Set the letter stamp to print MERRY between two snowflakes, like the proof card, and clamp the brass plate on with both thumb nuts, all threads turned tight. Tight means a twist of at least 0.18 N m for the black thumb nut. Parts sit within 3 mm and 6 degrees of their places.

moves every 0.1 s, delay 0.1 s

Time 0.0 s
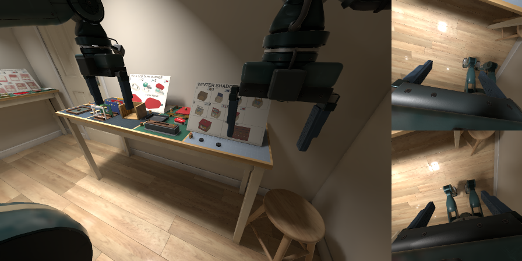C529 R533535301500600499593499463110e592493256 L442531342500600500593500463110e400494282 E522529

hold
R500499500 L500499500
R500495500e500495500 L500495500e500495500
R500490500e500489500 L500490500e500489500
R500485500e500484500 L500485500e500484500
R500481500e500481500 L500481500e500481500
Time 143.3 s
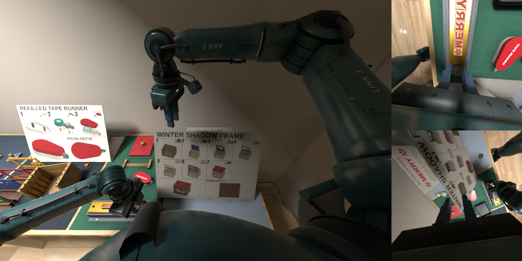C543 R483571333500600500470500405026e558514323 L446640291500600500518500598024e385577248 E483543

L500501500500524500493
L500501500500545500504
L500501500500556500500e496486508
L500501500500558500500
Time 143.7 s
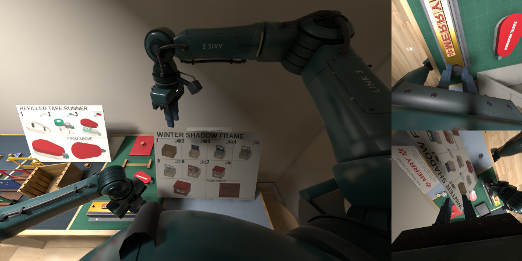C543 R483571333500600500470500405026e558514323 L446640291500600500549500587024e384576250 E483543

L500501500500558500500
L500501501500558500500
L500501501500558500500e498487508
L501501501501558500500
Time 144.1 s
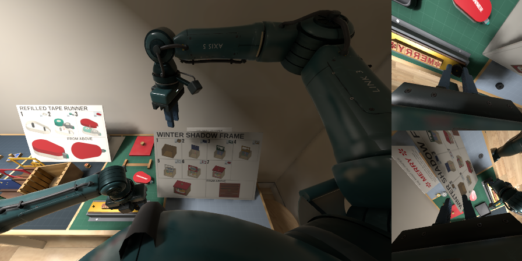C543 R483571333500600500470500405026e558514323 L446640291500600500599500511024e383570253 E483543

L501500500501558500500
L501500500500558500500
L500500500500558500500e501487509
L500500500500558500500
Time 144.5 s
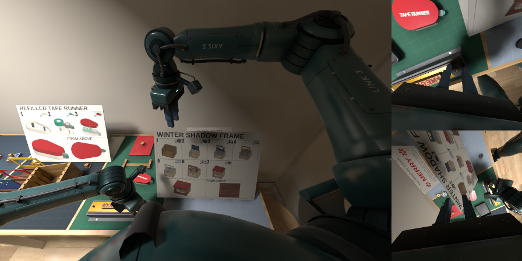C543 R483571333500600500470500405026e558514323 L446640291500600500574500433024e383565256 E483543

L500500500501558500500
L501500500501558501500
L501500500501558501500e503487510
L501500500500558500500
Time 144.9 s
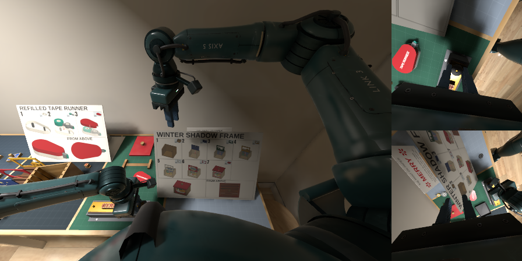C543 R483571333500600500470500405026e558514323 L446640291500600501499501400024e383560259 E483543

L501500500500558500500
L500500500500558500500
L500500499500558500500e503487508
L500500500500558500500
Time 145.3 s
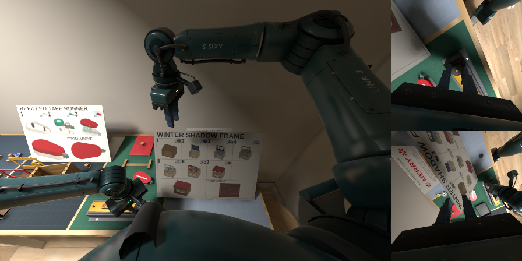C543 R483571333500600500470500405026e558514323 L446640291500600500424500435024e384555262 E483543

L500500499501558500500
L500500499501558500500
L500500500500558500500
L500500500500558501500e506485510
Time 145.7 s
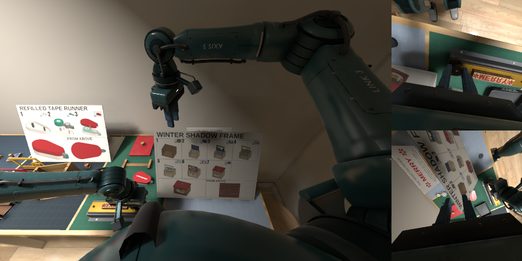C543 R483571333500600500470500405026e558514323 L446640291500600501401500513024e385550265 E483543

L500500500500558501500
L499500500500555501500
L499500500500535500500
hold
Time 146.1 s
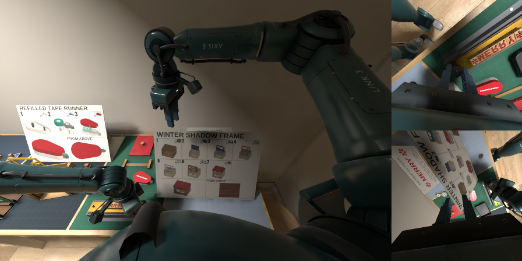C543 R483570333500600500470500405026e558514323 L446640291500600500440500580024e387544269 E483543

L500500500500502500500
hold
hold
L500500500500500500510
L500500500500500500507
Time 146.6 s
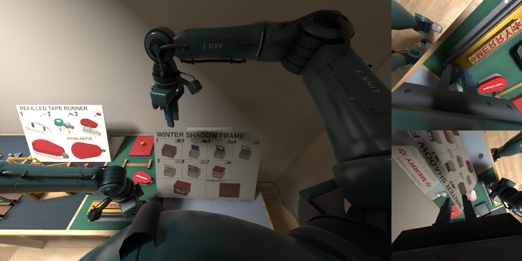C543 R483570333500600500470500405026e558514323 L446640291500600500444500583024e387543269 E483543

hold
hold
L500500500500496500500
L500500500500476500500
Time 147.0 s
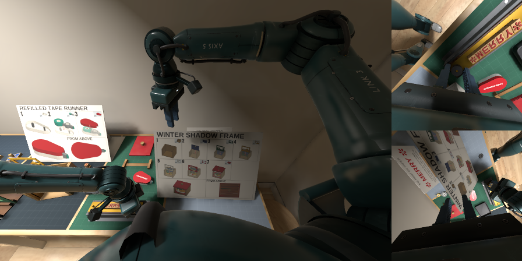C543 R483570333500600500470500405026e558514323 L446640291500600500444500583031e387543269 E483543

L500500500500455500500
L500500500500443500500
L500500500500441500500e495510493
L500500500500442500500
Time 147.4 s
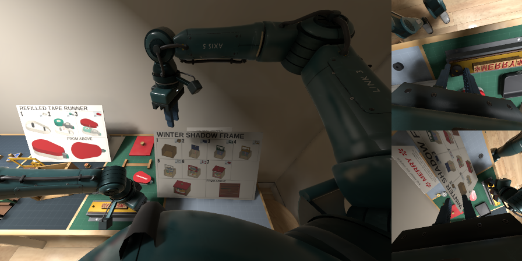C543 R483570333500600500470500405026e558514323 L446640291500600500405500531031e386547267 E483543

L500500500500442500500
L500501500500441500500
L500501500500441500500
L500500500500441500500e497511493
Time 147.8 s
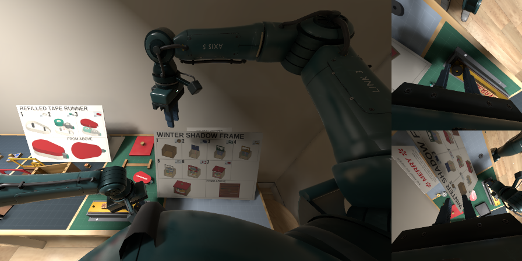C543 R483571333500600500470500405026e558514323 L446640291500600500414500449031e384553264 E483543

L500500500500441499500
L501500500500442499500
L500500500500442500500
L500500500499441500500e499510494
